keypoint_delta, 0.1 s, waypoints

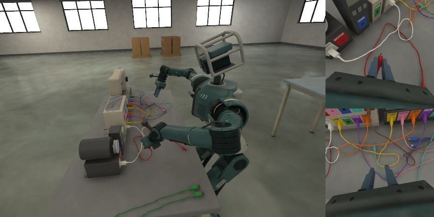R -69 501 1251, -37 92 -11, -27 0 96, 29. L -95 579 723, -35 79 50, 83 1 56, 13. Base. Camera 672, -1 45 90, 100 3 0

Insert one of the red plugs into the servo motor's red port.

R500500500 L499505512451501462481502466 B501500500
